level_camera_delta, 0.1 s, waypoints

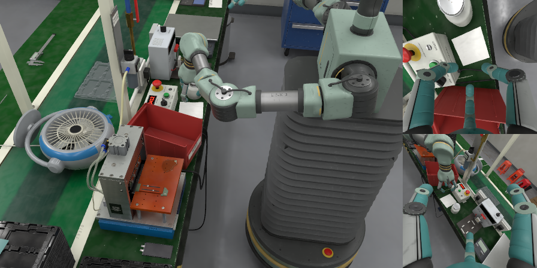R 111 655 1400, -74 48 -47, -49 9 87, 142, tips 0 -82 147, 71 41 147, -71 41 147. L -37 939 1168, -7 99 14, 99 6 11, 52, tips 0 34 147, 29 -17 147, -29 -17 147. Camera 1061, 1 71 71, 100 -1 0

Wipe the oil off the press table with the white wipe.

R500500500500498500500 L504530514495506497501t500500500i500500500m500500500
